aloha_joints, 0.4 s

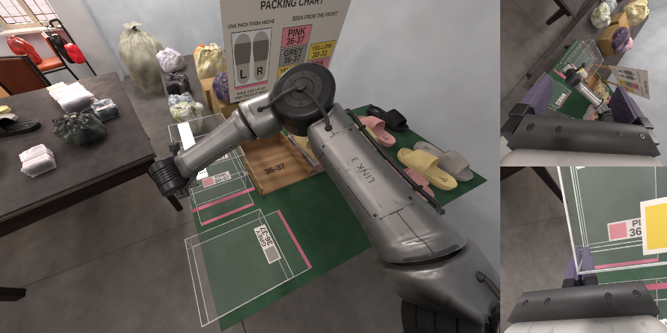R joints 109 13 -125 94 -103 60 100, 598 -49 170, 46 -10 -88, -22 -98 -1, 2. L joints 129 38 -76 87 104 -91 86, 505 168 654, 55 -33 -76, 30 -77 56, 94. Torso joints 260. Base. Head -36 52. Camera 221 -44 659, 50 -36 -79, -59 -81 0
[2.252, 0.665, -1.321, 1.514, 1.817, -1.593, 1.504, 1.00, 1.901, 0.225, -2.178, 1.649, -1.806, 1.050, 1.743, 0.02, 0.260, 0.000, 0.000, 0.000, -0.628, 0.906]

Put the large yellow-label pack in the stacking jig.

[2.252, 0.666, -1.321, 1.515, 1.817, -1.592, 1.505, 1.00, 2.008, 0.252, -2.154, 1.826, -1.777, 1.111, 1.839, 0.00, 0.261, 0.000, 0.000, 0.000, -0.628, 0.909]
